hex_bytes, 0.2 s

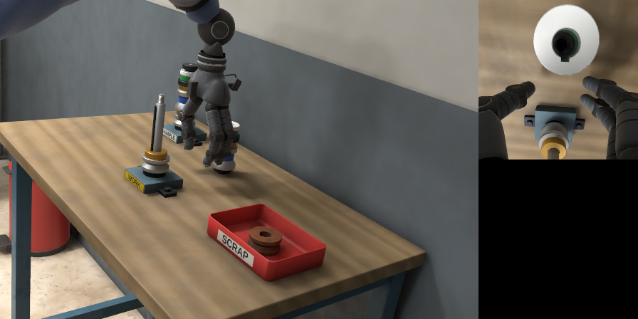R -23 432 1199, 0 100 0, 62 0 -79, 71, tips 0 -47 176, 15 46 178, -15 46 178. Camera 497, 5 35 94, 99 -14 0

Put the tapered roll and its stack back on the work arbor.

8307FC80C80080080087F800800800800800800800800800
